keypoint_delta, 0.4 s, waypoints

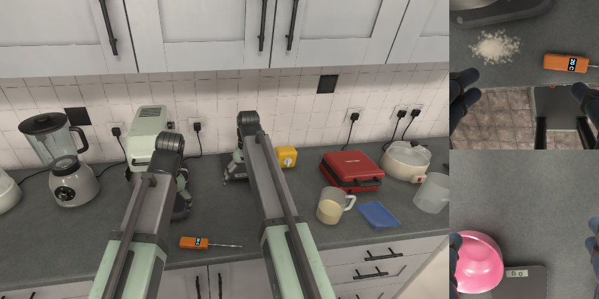R 74 580 650, 0 100 0, -99 0 -13, 126, tips 0 -75 146, 12 74 147, -12 74 147. L -175 553 497, -17 98 8, 98 17 -6, 95, tips 0 58 146, 12 -54 147, -12 -54 147. Camera 747, 0 57 82, 100 0 0

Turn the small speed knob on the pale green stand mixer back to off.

R500500500 L569470518429499520500471559t500489500i500517500m500517500
